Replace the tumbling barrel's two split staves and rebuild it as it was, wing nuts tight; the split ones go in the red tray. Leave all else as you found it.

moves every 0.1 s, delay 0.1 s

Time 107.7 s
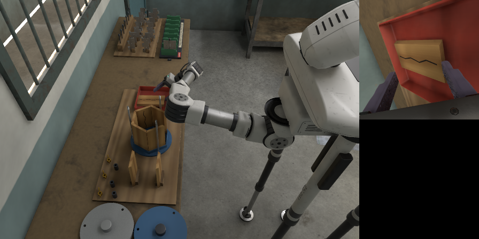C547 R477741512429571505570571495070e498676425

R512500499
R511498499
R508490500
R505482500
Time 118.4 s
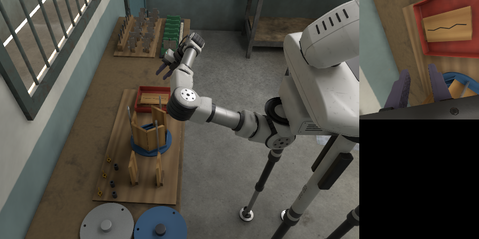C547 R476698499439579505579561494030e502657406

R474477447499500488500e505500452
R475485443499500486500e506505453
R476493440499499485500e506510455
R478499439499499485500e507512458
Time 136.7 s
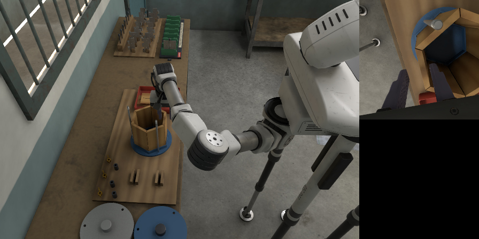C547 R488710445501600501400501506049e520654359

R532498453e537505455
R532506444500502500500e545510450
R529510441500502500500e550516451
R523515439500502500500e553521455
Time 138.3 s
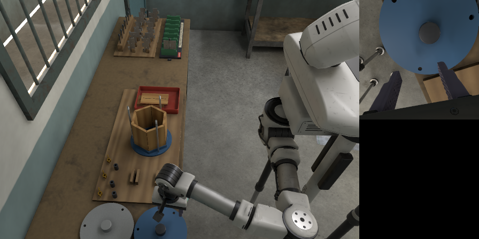C547 R489738351500600501402500519058e573685320

R479515478e486510502
R488508490
R495503497
hold
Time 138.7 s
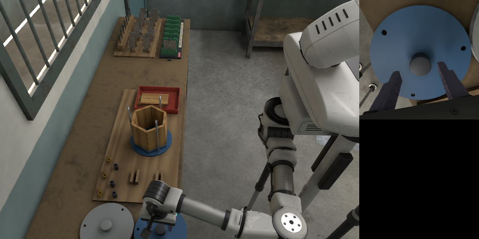C547 R483742345500600501402500519058e570687320

hold
R499509500499501500500
R499517500
R499520501
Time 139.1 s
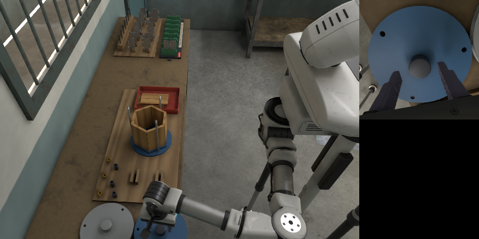C547 R483746345500600500402500520058e569689320

R499517500
R500510500
R500504500
hold
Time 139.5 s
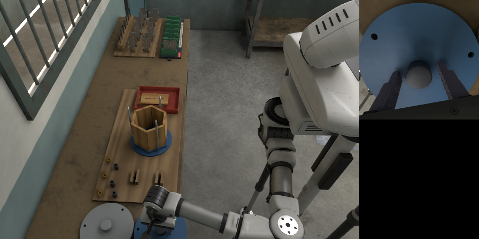C547 R482750345500600500402500520058e569691320

R500500500500500500460
R500500500500500500460
R500500500500500500460
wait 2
R500500500500500500460
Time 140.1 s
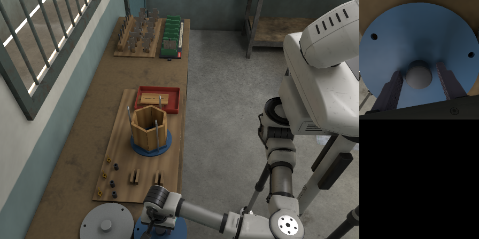C547 R482750345500600500402500520040e569691320

R500500500500500500490
R500500500500500500490
R500500500500500500490
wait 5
R500487500
R500473501500501500500
R499453503500504501500
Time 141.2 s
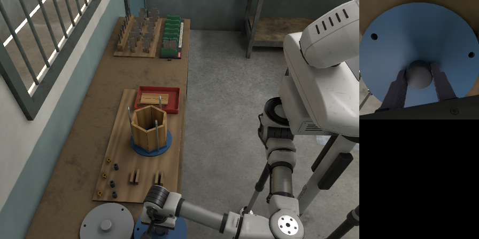C547 R483749345501600500402501520037e569689320

R499435507500508501500
R498429514500513501500
R497432521500519500500
R495438529500525500500e486461510
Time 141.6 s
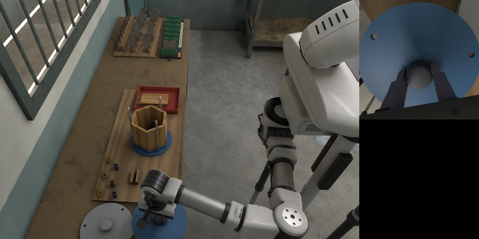C547 R482725349500600500406500534037e567676322

R494442535500529501500e484463512
R494447542500532501500e479471513
R494453547500535501500e474480514
R493459552500537500500e469484516
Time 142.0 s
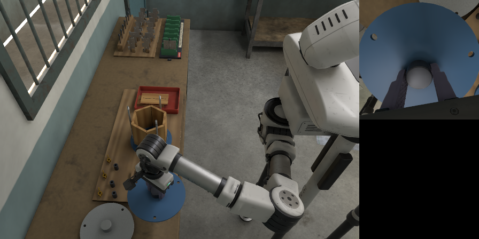C547 R480704364500600500430500571037e558664327

R493464556500539500500e465487519
R492469559500539500500e463488522
R492474560500539500500e468479526
R492478561500538500500e468479529
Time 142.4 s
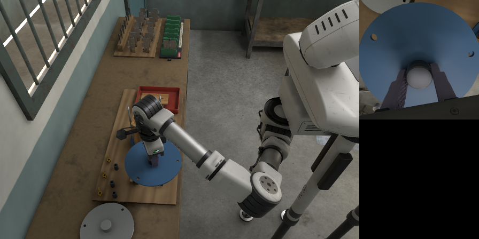C547 R476691388500600500480500598037e543658336

R492481562501537501500e465486531
R491486563501535500500e461495533
R491491563500532500500e461497537
R492494564500528500500e463498540
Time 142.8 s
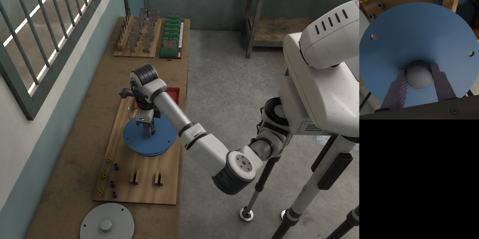C547 R473686414501600500533500595037e527655350

R492497563500523501500e466499542
R492501561500518501500e470500542
R493506556500512500500e474501540
R495509541500507500500e482503529
